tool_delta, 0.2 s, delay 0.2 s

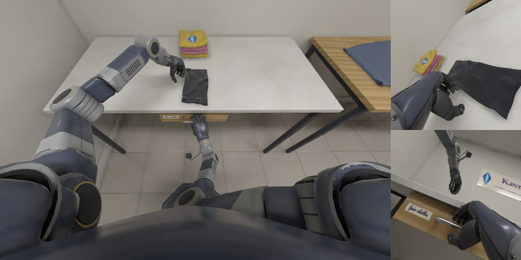R -16 627 412, -38 44 82, 0 -88 47, 33, tips 15 23 124, 21 71 125, 4 71 125, -12 72 122, -28 73 109. L -88 459 583, 2 100 2, -57 3 -82, 36, tips 15 -21 124, 21 -72 125, 4 -72 125, -13 -72 122, -27 -75 110. Base. Head 0 60. Camera 1346, 0 87 50, 100 0 0

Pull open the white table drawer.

R500500503500500500499t500500500i500500500m500500500l500500500 L500500500500500500501t500500500i500500500m500500500r500500500l500500500 B500500500 E500499
